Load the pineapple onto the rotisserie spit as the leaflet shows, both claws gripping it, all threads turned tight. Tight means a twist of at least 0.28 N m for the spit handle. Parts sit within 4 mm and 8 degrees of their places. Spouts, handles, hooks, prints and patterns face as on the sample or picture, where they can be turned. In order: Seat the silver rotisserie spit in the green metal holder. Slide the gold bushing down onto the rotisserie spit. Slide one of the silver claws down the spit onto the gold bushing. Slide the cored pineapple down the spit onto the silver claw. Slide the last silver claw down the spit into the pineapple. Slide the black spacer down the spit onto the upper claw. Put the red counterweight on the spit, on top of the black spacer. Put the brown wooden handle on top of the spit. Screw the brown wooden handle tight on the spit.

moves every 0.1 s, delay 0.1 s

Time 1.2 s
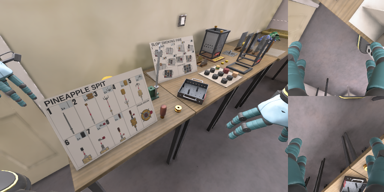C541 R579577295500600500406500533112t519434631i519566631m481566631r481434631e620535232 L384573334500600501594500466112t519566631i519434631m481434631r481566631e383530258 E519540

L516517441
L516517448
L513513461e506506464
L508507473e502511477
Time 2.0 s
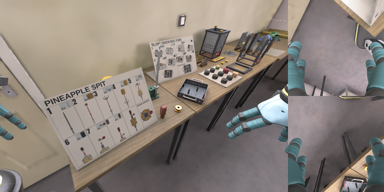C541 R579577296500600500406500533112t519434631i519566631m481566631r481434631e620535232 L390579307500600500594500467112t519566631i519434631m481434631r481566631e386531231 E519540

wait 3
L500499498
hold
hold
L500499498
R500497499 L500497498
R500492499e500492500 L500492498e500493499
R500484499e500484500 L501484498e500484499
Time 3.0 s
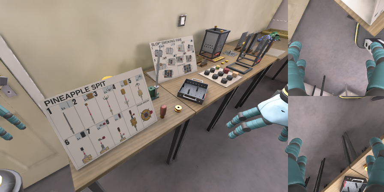C541 R579577296500600500406500533112t519434631i519566631m481566631r481434631e620535232 L390579307500600500594500467112t519566631i519434631m481434631r481566631e386531231 E519540

R500477498e500477500 L500476499e500477500
R501471498e500474500 L500470499e500474501
R501469498e500473500 L500469499e500474501
R501471499e500473500 L501472499e500474500
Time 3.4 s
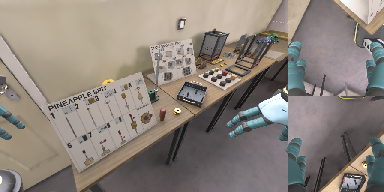C541 R579576296500600500406500533112t519434631i519566631m481566631r481434631e620536232 L390578307500600500594500467112t519566631i519434631m481434631r481566631e386532231 E519540

R500473499e500474500 L501473499e500474500
R500474499e500474500 L500474499e500474500
R500475499e500475500 L500474498e500474499
R500475498e500475500 L500474498e500475499
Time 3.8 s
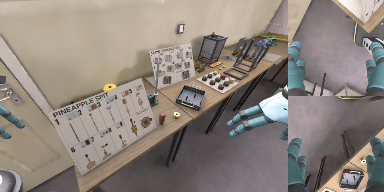C541 R579576296500600500406500533112t519434631i519566631m481566631r481434631e620535232 L390577307500600500594500467112t519566631i519434631m481434631r481566631e386532231 E519540

R500475498e500475500 L500475498e500475499
R500474498e500475500 L500474499e500475500
R500475499e500475500 L500475499e500475500
R500479499e501477500 L501479499e500476499
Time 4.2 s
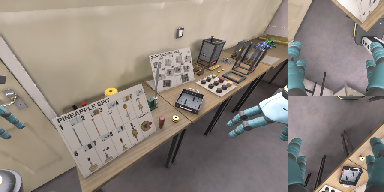C541 R579576296500600500406500533112t519434631i519566631m481566631r481434631e620534232 L390577307500600500594500467112t519566631i519434631m481434631r481566631e386531231 E519540

R501486499e501481499 L501485498e500480499
R501493498
L500497498
hold
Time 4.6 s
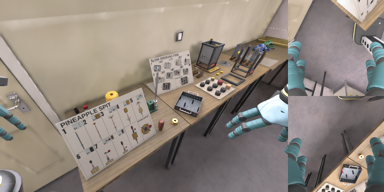C541 R579578296500600500406500533112t519434631i519566631m481566631r481434631e620535232 L390579307500600500594500466112t519566631i519434631m481434631r481566631e386531231 E519540

hold
B501500500
B506500501
B514499503
B522498505
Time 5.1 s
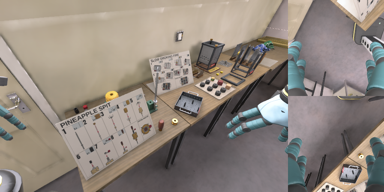C541 R579577296500600500406500534112t519434631i519566631m481566631r481434631e620535233 L390579307500600500594500467112t519566631i519434631m481434631r481566631e386531231 E519540

B530498507
B538498509
B544498510
B549497511
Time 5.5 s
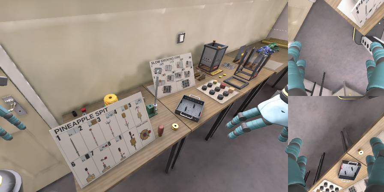C540 R579577296500600500406500533112t519434631i519566631m481566631r481434631e621535236 L390579307500600500594500467112t519566631i519434631m481434631r481566631e387531234 E519540

B553497512
B557497513
B559497513
B560497513
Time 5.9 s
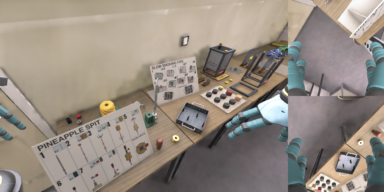C541 R579577296500600500406500533112t519434631i519566631m481566631r481434631e620535232 L390579307500600500594500467112t519566631i519434631m481434631r481566631e386531231 E519540

B560497513
B559497513
B557497513
B553497512
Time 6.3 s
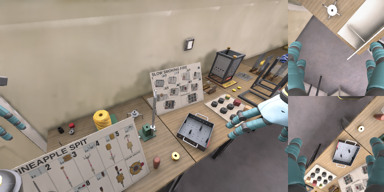C541 R579577296500600500406500533112t519434631i519566631m481566631r481434631e620535232 L390579307500600500594500467112t519566631i519434631m481434631r481566631e386531230 E519540

B548497511
B543497510
B537498509
B529498507
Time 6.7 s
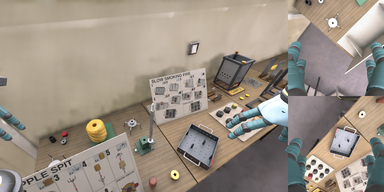C541 R579577295500600500406500533112t519434631i519566631m481566631r481434631e620535231 L390579306500600500594500467112t519566631i519434631m481434631r481566631e386531229 E519540

B521498505
B513499503
hold
hold
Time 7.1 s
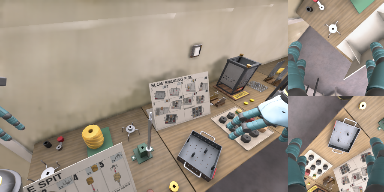C541 R579577295500600500406500533112t519434631i519566631m481566631r481434631e619535230 L390579306500600500594500467112t519566631i519434631m481434631r481566631e386531229 E519540

hold
hold
hold
hold
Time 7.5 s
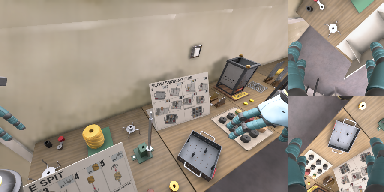C541 R579577296500600500406500533112t519434631i519566631m481566631r481434631e620535232 L390579307500600500594500467112t519566631i519434631m481434631r481566631e387531231 E519540

hold
hold
hold
hold
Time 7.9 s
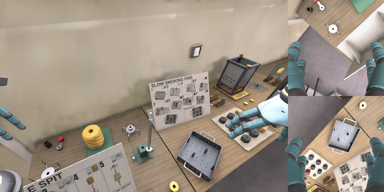C541 R579577295500600500406500533112t519434631i519566631m481566631r481434631e620535232 L390579307500600500594500467112t519566631i519434631m481434631r481566631e386531230 E519540

hold
hold
E506508
E521529
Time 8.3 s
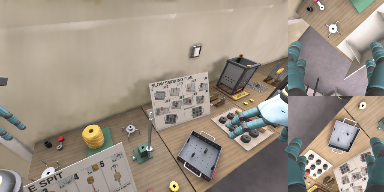C541 R579577296500600500406500533112t519434631i519566631m481566631r481434631e620535232 L390579307500600500594500467112t519566631i519434631m481434631r481566631e386531231 E519540

E539553
E548566
E542557
hold
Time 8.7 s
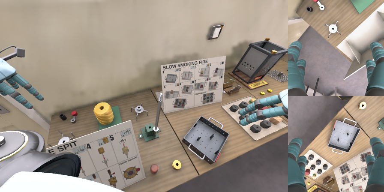C551 R587574287500600500411500545112t519434631i519566631m481566631r481434631e619531219 L401575322500600500589500455112t519566631i519434631m481434631r481566631e387527247 E526550

hold
hold
hold
hold
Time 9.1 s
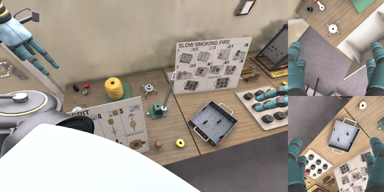C558 R592571280500600500415500553112t519434631i519566631m481566631r481434631e618529210 L409573332500600500585500447112t519566631i519434631m481434631r481566631e389525258 E532557

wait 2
R499502499499502501500t500512500i500488500m500488500r500512500
R497505500497505502500
R494511502493509505500t500511499i500489499m500489499r500511499
R491516504490513507500t500510499i500490499m500490499r500510499
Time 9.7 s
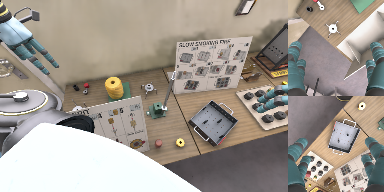C558 R591573281498600498417500556094t519445631i519556632m481556632r481444632e618529210 L409573332500600500585500447112t519566631i519434631m481434631r481566631e389525259 E532557

R487523506487518511500t500512500i500489500m500489500r500511500
R485527508486522514500t500513500i500488500m500488500r500512500
R484530508485525517500t500513500i500488500m500488500r500512500
R484531508486526518500t500512500i500488500m500488500r500512500
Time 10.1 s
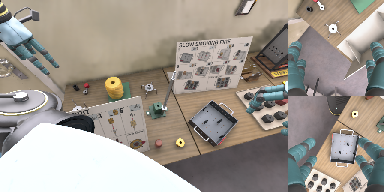C558 R586581283482597484432500573068t519460631i519543631m481543631r481457631e617531217 L409573332500600500585500447112t519566631i519434631m481434631r481566631e389525258 E532557

R483531507487526519500t500512500i500488500m500488500r500512500
R483532507489526520500t500512500i500488500m500488500r500512500
R484532506491526522500t500505500i500488500m500488500r500512500
R484532507493526522500t500505500i500495500m500495500r500505500
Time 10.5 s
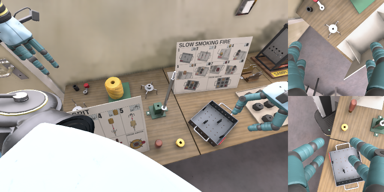C558 R579592286454586479459500591039t519474631i519529631m481529631r481471631e618538222 L409573332500600500585500447112t519566631i519434631m481434631r481566631e389525258 E532557

R484532506494526523500i500495500m500495500r500505500e505523491
R483532506496526523500t500507499i500491498m500491498r500509498e505524487
R483533506498526524500t500501500i500497500m500497500r500503500e505525483
R483533506500527524500
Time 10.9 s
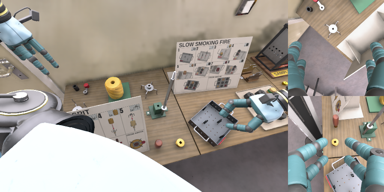C558 R573603289427568492489500599025t519480631i519521631m481521631r481479631e619546220 L409573332500600500585500447112t519566631i519434631m481434631r481566631e389525258 E532557

R483533505502527524500
R483532505504527523500
R482532505506526523500
R481532505508526523500
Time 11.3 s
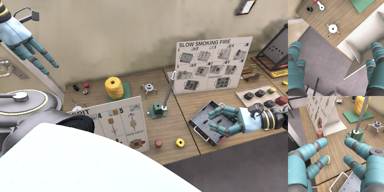C558 R566614293412544519521500598028t519478631i519522631m481522631r481478631e621557214 L409573332500600500585500447112t519566631i519434631m481434631r481566631e389525258 E532557

R481533505510527522500
R481532506511527521500
R479529508511524518500
R476525512510521515500
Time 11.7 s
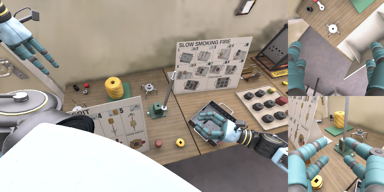C558 R559625296415516550550500586028t519478631i519522631m481522631r481478631e618571207 L409573332500600500585500447112t519566631i519434631m481434631r481566631e389525258 E532557

R472519518508516510500
R468513523506512507500
R463506529504507503500
R462501531
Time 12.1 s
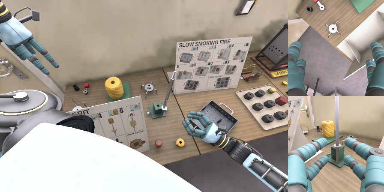C558 R549632303424501565565501576028t519478631i519522631m481522631r481478631e612586208 L409573332500600500585500447112t519566631i519434631m481434631r481566631e389525259 E532557

R464498530
R470498526
R478498518
R486498511
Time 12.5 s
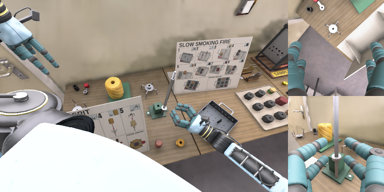C558 R538632314425500566566500575028t519478631i519522631m481522631r481478631e606593216 L409573332500600500585500447112t519566631i519434631m481434631r481566631e389525258 E532557

R492498505
hold
hold
hold
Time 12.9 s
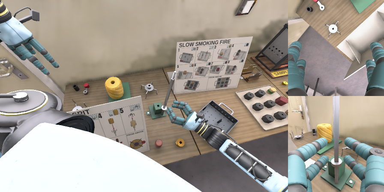C558 R535632316425500566566500575028t519478631i519522631m481522631r481478631e604594219 L409573332500600500585500447112t519566631i519434631m481434631r481566631e389525258 E532557

hold
hold
R501499498
R501499497
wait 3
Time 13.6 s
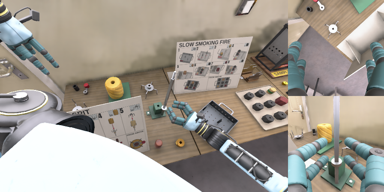C558 R535632316425500566566500575028t519478631i519522631m481522631r481478631e604594219 L409573332500600500585500447112t519566631i519434631m481434631r481566631e389525258 E532557

R499500500
R497500503
R492500507500499501500
R488500511
R486500512
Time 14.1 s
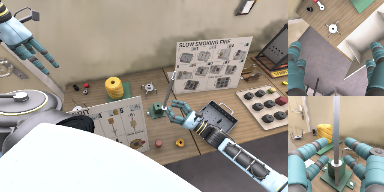C558 R533632318425500566566500575028t519478631i519522631m481522631r481478631e603595220 L409573332500600500585500447112t519566631i519434631m481434631r481566631e389525258 E532557

R487500511
R490499507
R494499504
hold
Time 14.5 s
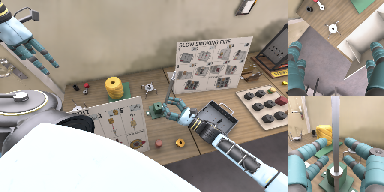C558 R529632321425500566566501575028t519478631i519522631m481522631r481478631e601596225 L409573332500600500585500447112t519566631i519434631m481434631r481566631e389525258 E532557

hold
hold
Rt500505500i500495500m500495500r500505500
hold
Rt500505500i500495500m500495500r500505500
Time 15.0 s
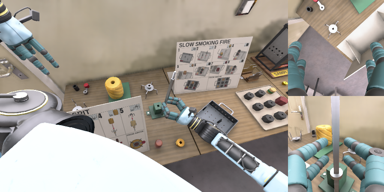C558 R528632322425500566566501575026t519479631i519521631m481521631r481479631e600596225 L409573332500600500585500447112t519566631i519434631m481434631r481566631e389525258 E532557

Rt500505500i500495500m500495500r500505500
Rt500505500i500495500m500495500r500505500
Rt500505500i500495500m500495500r500505500
Rt500505500i500495500m500495500r500505500
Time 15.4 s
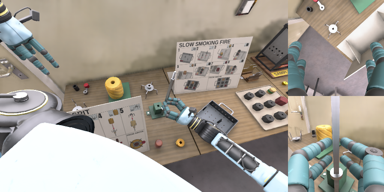C558 R528632322425500566566501575011t519487631i519514631m481514631r481486631e600596225 L409573332500600500585500447112t519566631i519434631m481434631r481566631e389525258 E532557

Rt500505500i500495500m500494500r500505500
Rt500501499i500498499m500498499r500501499
Rt500512494i500481490m500481490r500518491
Rt500523486i500465476m500465476r500534477
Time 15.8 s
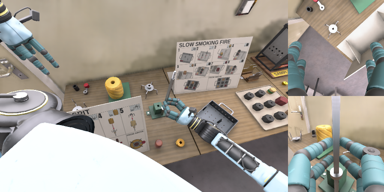C558 R528632322425500566566500575007t519489631i519512632m481512632r481488631e600596225 L409573332500600500585500447112t519566631i519434631m481434631r481566631e389525258 E532557

Rt500531479i500457464m500457464r500543464
Ri500458466m500458466r500542466
Rt500529481r500541466
R500498499
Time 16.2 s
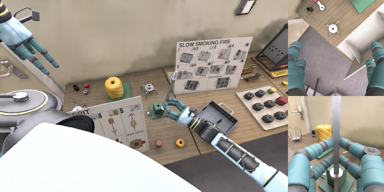C558 R528632322425500566566501575003t519491630i519510631m481510631r481490630e600596225 L409573332500600500585500447112t519566631i519434631m481434631r481566631e389525258 E532557

R500497499i500458465
R500491499
R501484498
R501477498501500500500
R500471498
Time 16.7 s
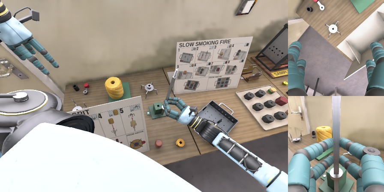C558 R528629322425500566566501575003t519491630i519510631m481510631r481490630e601595225 L409573332500600500585500447112t519566631i519434631m481434631r481566631e389525258 E532557

R500469498
R500469498
R500473498
R500479499
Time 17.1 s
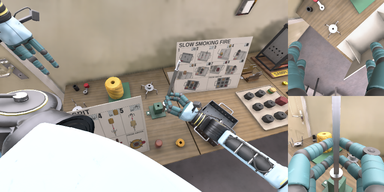C558 R528619322425500566566500575003t519491630i519510631m481510631r481490630e605591224 L409573332500600500585500447112t519566631i519434631m481434631r481566631e389525258 E532557

R500486499
hold
hold
hold
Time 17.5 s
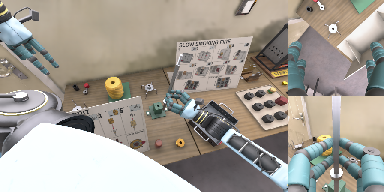C558 R528614322425500566566500575003t519491630i519510631m481510631r481490630e607589224 L409573332500600500585500447112t519566631i519434631m481434631r481566631e389525258 E532557

R500499499500501501500
R500498499500504502500
R498497499500508503500
R498497500500512504500
R496496500501516506500
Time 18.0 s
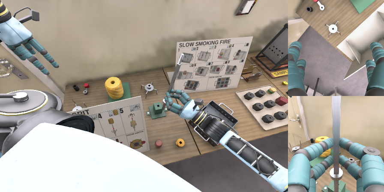C558 R528614322429498570570502571003t519491630i519510631m481510631r481490630e606591222 L409573332500600500585500447112t519566631i519434631m481434631r481566631e389525258 E532557

R496497500501520507500
R496497500502523508500
R498497500502525508500
R499499500502525508500
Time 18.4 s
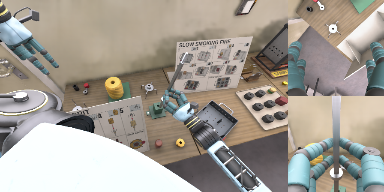C558 R526613323447492585584508553003t519491630i519510631m481510631r481490630e593606211 L409573332500600500585500447112t519566631i519434631m481434631r481566631e389525258 E532557

R499502500502524508500
R499504499502520506500
R500505499502516505500t500528482m500458465
R500506499502511503500
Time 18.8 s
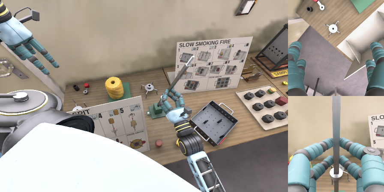C558 R527613324472486595594514530003t519491630i519510631m481510631r481490630e566618199 L409573332500600500585500447112t519566631i519434631m481434631r481566631e390525258 E532557

R500505499501506502500
hold
R500501499
hold
